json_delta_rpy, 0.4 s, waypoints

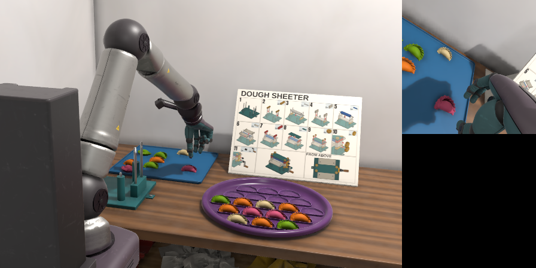R 653 -105 81, 0 0 -100, 98 -18 0, 40, tips 15 19 124, 24 75 126, 6 74 125, -10 40 66, -22 39 60. Base. Camera -701 -413 547, 94 20 -28, 22 -98 3

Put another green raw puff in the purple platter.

{"arm": {"position": {"x": 115.4, "y": 142.8, "z": -12.3}, "rotation": {"roll": 0.0, "pitch": -0.1, "yaw": -3.4}, "thumb": {"thumb_x": 0.1, "thumb_y": 0.5, "thumb_z": 0.0}, "index": {"index_x": 0.0, "index_y": 0.3, "index_z": 0.0}, "middle": {"middle_x": 0.0, "middle_y": -0.3, "middle_z": 0.0}, "ring": {"ring_x": -0.1, "ring_y": 0.0, "ring_z": -0.4}, "little": {"little_x": 0.2, "little_y": -0.1, "little_z": 0.0}}, "base": {"forward": -0.1, "left": -0.1, "turn_left": 0.0}}
